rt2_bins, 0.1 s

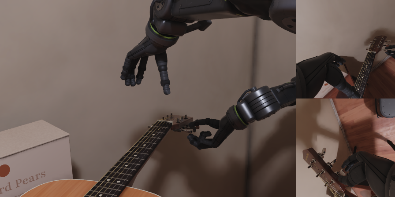R 451 210 811, 87 50 0, -4 8 -100, 20, tips 12 23 104, 20 56 105, 5 56 105, -9 34 53, -18 33 47. L 383 408 995, 0 0 -100, -100 0 0, 81, tips 13 10 103, 18 -89 104, 3 -90 105, -11 -90 102, -24 -88 86. Camera -219 906 1224, 74 -60 -31, -64 -77 -3

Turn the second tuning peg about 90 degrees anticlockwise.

0 125 125 127 134 131 128 190 128 128 128 128 128 128 128 128 128 128 128 128 128 128 128 128 128 128 128 128 128 0 128 128 128 128 128 128 128 128 128 128 128 128 128 128 128
